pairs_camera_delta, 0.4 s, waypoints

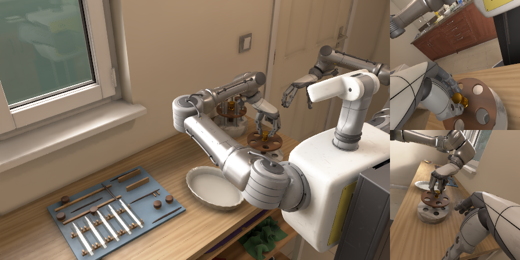R 466 -109 1602, -11 97 20, -97 -6 -23, 104, tips 9 -10 133, 25 112 135, 6 113 135, -11 113 131. L 297 10 1487, 1 84 54, -95 -15 26, 21, tips 15 -29 134, 26 -67 135, 6 -66 134, -11 -46 60. Base. Camera 1799, -1 -84 -54

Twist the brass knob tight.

R: position x=+0 y=+0 z=+0 thumb thumb_x=+0 thumb_y=+0 thumb_z=+0 index index_x=+0 index_y=+0 index_z=+0 middle middle_x=+0 middle_y=+0 middle_z=+0 ring ring_x=+0 ring_y=+0 ring_z=+0 | L: position x=-1 y=+0 z=+1 rotation rx=-0.2 ry=-32.5 rz=-20.0 grip=+5 thumb thumb_x=+0 thumb_y=+2 thumb_z=+0 index index_x=+0 index_y=-3 index_z=+0 middle middle_x=+0 middle_y=-3 middle_z=+0 ring ring_x=+0 ring_y=+0 ring_z=+0 | base forward=+0 left=+0 turn_left=+0.0
